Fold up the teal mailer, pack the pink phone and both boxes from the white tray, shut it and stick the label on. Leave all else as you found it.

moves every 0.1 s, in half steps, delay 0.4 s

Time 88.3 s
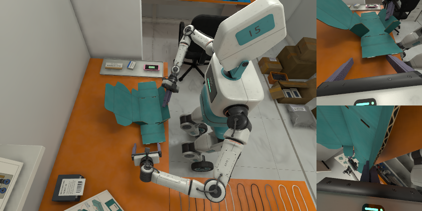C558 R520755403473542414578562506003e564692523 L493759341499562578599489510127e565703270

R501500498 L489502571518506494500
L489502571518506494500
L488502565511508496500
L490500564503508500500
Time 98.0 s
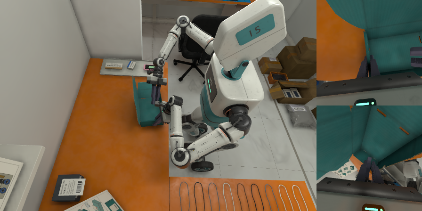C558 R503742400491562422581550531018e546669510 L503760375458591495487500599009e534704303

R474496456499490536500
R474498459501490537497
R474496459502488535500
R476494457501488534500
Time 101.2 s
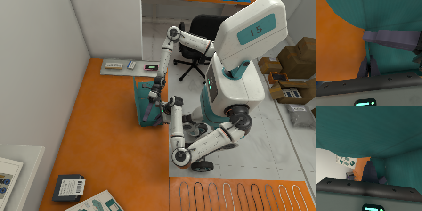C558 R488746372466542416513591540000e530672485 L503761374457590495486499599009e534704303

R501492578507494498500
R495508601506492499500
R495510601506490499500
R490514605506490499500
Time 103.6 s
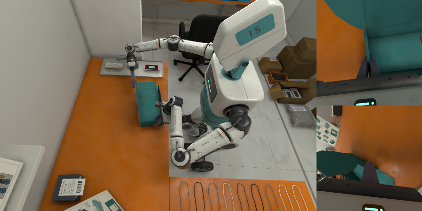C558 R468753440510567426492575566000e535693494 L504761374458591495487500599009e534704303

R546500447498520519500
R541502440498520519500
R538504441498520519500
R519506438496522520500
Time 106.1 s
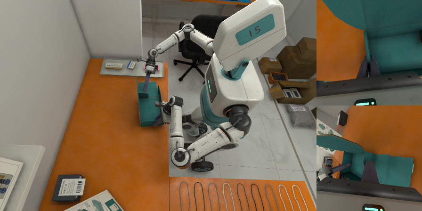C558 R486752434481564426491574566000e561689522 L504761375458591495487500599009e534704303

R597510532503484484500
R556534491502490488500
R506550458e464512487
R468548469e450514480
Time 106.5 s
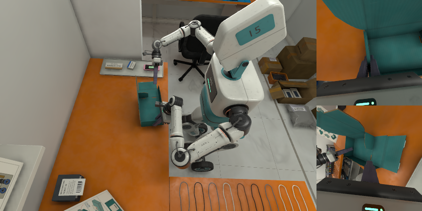C558 R507746449500567426491574566000e572686528 L504761375458591495487500599009e534704303

R447532496500498500500e449516477
R441518491e449514474
R444508468e443510469
R455502448501498498500
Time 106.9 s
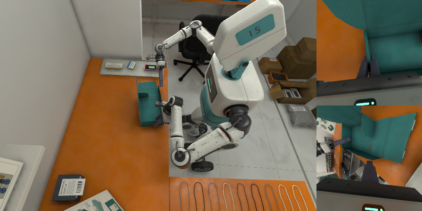C558 R515754446510567426492574566000e575687529 L504761374458591495487500599009e534704303

R465502438501496496500
R468502438502494494500
R473502442502494494500
R500500443502492494500
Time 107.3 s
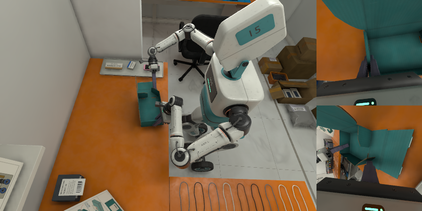C558 R503757441511567426491575566000e563690523 L504761374458590494486500599009e534704303

R531500446501492493500
R552496455499494494500
R559494468
R538494485
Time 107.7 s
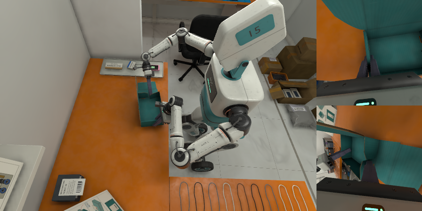C558 R498757428518567428492574566000e550692513 L504761374458591494487500599009e534704303

R514498496
hold
R500500500
hold
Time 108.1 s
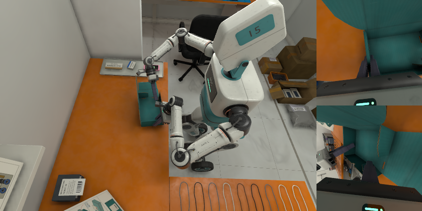C558 R508757419523566429491574566000e549692512 L504761375458591495488500599009e534704303

hold
R468494520
R438488542500504503500
R447484562499508507500
R470482579498510509500e532484531
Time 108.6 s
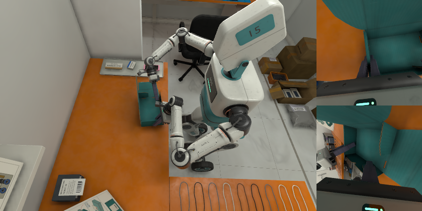C558 R509756419523566429492574566000e550691513 L504761375458591495488500599009e534704303

R480478592497512510500
R482472596496512512500
R482468599496514512500
R482468601494516513500
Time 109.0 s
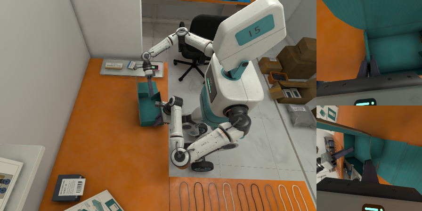C558 R499754429518566427492574566000e550691513 L504761374458591495487500599009e534704303

R481472603494516513500
R482484601494514511500 L500498500
R486518587495508506500 L500488500503500500500
R491554565 L498474499507500501500
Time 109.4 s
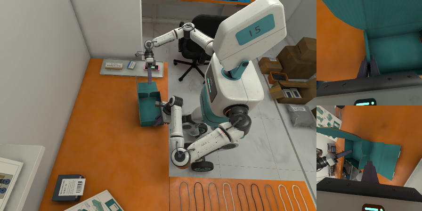C558 R495747451504565424492576565000e561688522 L504761375458591495487500599009e534704303

R496568527 L498468499509500502500
R499562494 L500468500507500501500
R501538473500502500500 L500480500504500501500
R505514463497502500500e497498500
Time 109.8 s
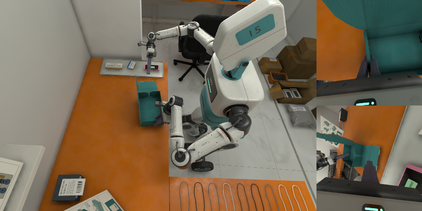C558 R491748472493562422492578562000e570688527 L504759374458591496487498599009e534703303

R507502457e499494502
R505496455496500499500 L500502500
R507478457488500498500 L500508500499500502500
R505458455484500497512 L500516500497500500500
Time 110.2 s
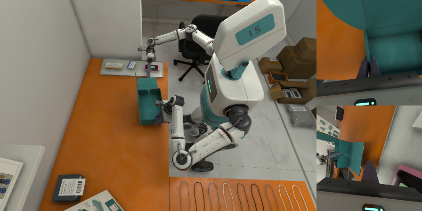C558 R491758470493561421492579561000e567692525 L504754374458591500487494599009e535701300

R507452454487502500500 L500520503496498499500
R506458451493504502536 L499522504496498499500
R507468449499506504500 L500522503494500501500
R507476444502506507540 L499518504496498499500
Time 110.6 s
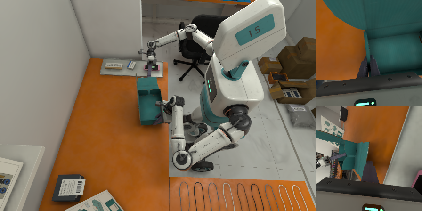C558 R493755460493556417493582556000e567692525 L504755374457590499488495599009e535702300

R507488444504508508531 L502512501
R506500445503508505516
R506504448501508506500
R506506451496508505500 L499500502500500500500
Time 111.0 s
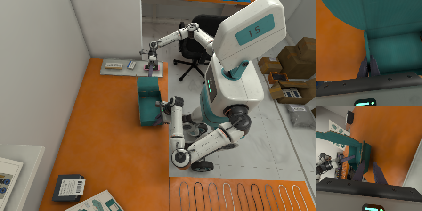C558 R494747450490553416493584554041e570690527 L504760375457590496488499599009e534704302

R508512455497506503500
R506518458503506505500
R506524467515506507500 L502500501
R505528475522506508503
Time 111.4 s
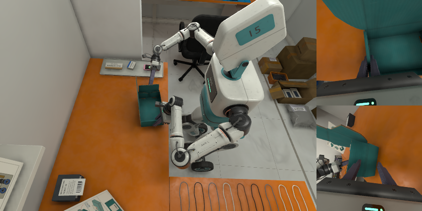C558 R495747438482554418493583556064e571689527 L504761374458590495487500599009e534704303

R504528485529506508500e475464493
R502528494536504509500e468454489
R500520500539502509500e464458484
R499516504538502507500
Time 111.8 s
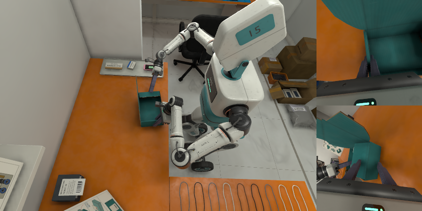C558 R496751430475558422492579561064e570689527 L504761374458590494487500599009e534704303

R498512506538502507500
R498514506539502509500
R498516506541502507500
R498514509539502506500
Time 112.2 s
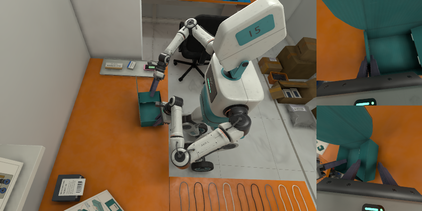C558 R497755429468573440489560579068e564681525 L504761374458590495487500599009e534704303

R497516507539502506500
R498518506540502504500
R499518504540502504500e436482433
R499514504537500505460
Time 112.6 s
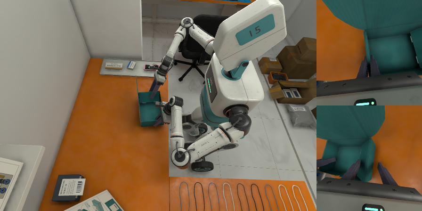C558 R497757429463585463487535593068e556677519 L504761374458590495487500599009e534704303

R497506503523500503460
R499502502508500499460
R500498503501500498460
R499496504500500500460 L500500497498500499500
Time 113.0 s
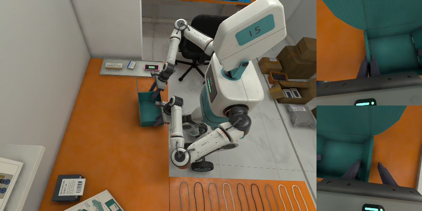C558 R497760430459590488487507599067e544674508 L504761375458590495487500599009e534704303

R497498510502502501472
R498498506
R500494497
R498492499
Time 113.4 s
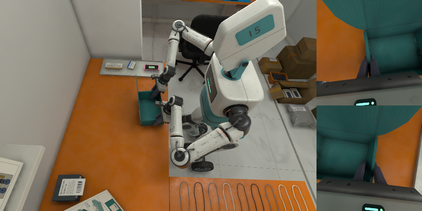C558 R497760430458591493487501599025e539672503 L504761376458591496487499599009e534705303

hold
R500494500
hold
hold
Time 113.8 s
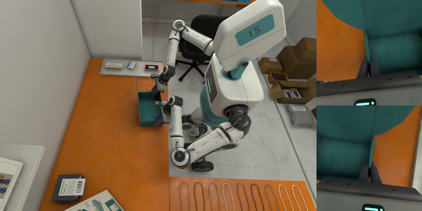C558 R496760431458591495488500599009e540672503 L504761375458591495487500599009e534704303

hold
R501498498497500500507 L500504497498500499517
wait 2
R500498500
hold
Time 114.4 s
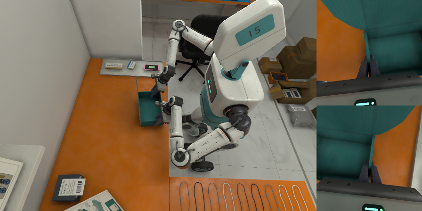C558 R496759431458591496487499599009e539672502 L504761375458591495487499599009e534704303

hold
R501502498 L500478500
R501506498 L500442500
R500510500 L499416502e481440505
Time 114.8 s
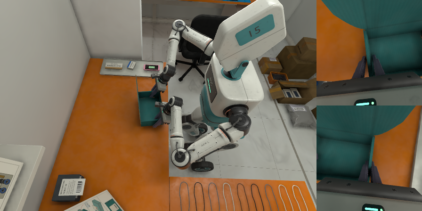C558 R496759431458591495488500599009e540672503 L504761374458591495487500599026e534704303

R500510500 L500408503e478416505
R500508500 L496430515507498501497e487436497
L487470536520496501500e498482496
L477496551530494501500
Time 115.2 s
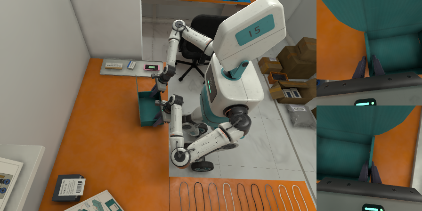C558 R497759430458591495488500599009e540672503 L504755374458591495487500599026e533702303

L476502558536494501500
L479500558537494502500
L477500556534492502497
L476500558534492502500
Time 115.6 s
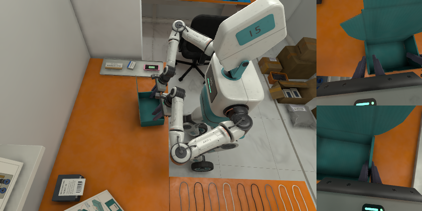C558 R496761430458591495487500599009e540673503 L502741378458591501486493599026e530690303

L476500558534494502497
L476500555534494502500
L477498556536494501497
L477496556536494501500e511532499
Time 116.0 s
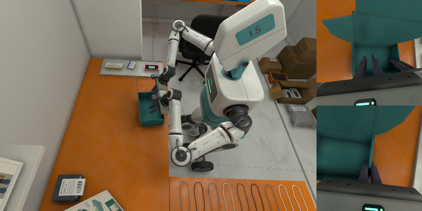C558 R496761430458591495487500599009e540673503 L497741391457587522480467592020e532696302

L476498555534494502497e510532503
L473498555534494502500
L469496554536496501497
L467496553536496501500
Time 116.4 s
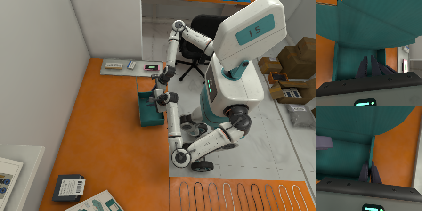C558 R496761430458591495487500599009e540673503 L492741403455579541476444580014e534704303

L470496553533494501497
L477502551530494501500
L485514544524494502500
L492522529517496501500e515530517
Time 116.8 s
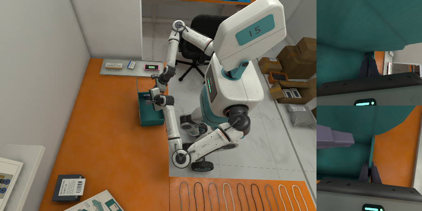C558 R496761430458591495487500599009e540673503 L486740416452565559473426561006e536712305

L497526513
R500506500 L499530502
R500508500 L504534498
R500512500 L507546498
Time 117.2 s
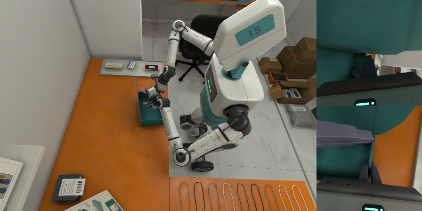C558 R496761430458591495487500599009e540673503 L481741427449551570471414542000e540721310

R500514500500500500507 L510558498
R500516500 L510564498
L510564498
hold
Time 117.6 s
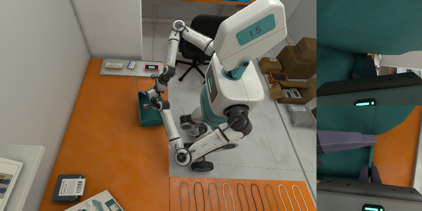C558 R496761430458591495488500599009e539673503 L480745428448546572473411538000e542725311

hold
hold
hold
R500510500 L504520501e479478506
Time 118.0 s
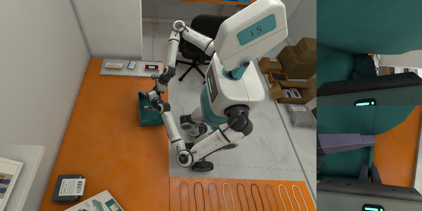C558 R496761430457590495488500599009e539673503 L480746428446542573476409534000e545727310

R500506500 L500482497e466460504
R502504501 L503452471e475454477
R496502499 L508432439494500498500e492450447
R475500490501508498500 L518446417488500493500e500444433
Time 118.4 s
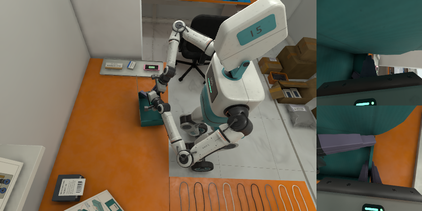C558 R496761430457590495488500599009e539673503 L480746428446542573476409534000e545728310

R450500483501516498500 L523464411483502486500e503438433
R438502478500518500500 L527472406481502485500e508436437
R442502479500516500517 L526474411480502486500e512438440
R467502486500510500500 L512480435481514498500e511452458
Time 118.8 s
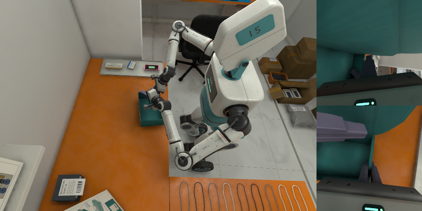C558 R495761430458590495488500599009e539673503 L482736419448549570471413540000e541719305

R488500496 L493486461484528507500
L483490473486532511500
L483490473487532513500
R500500500 L486490473489534514500
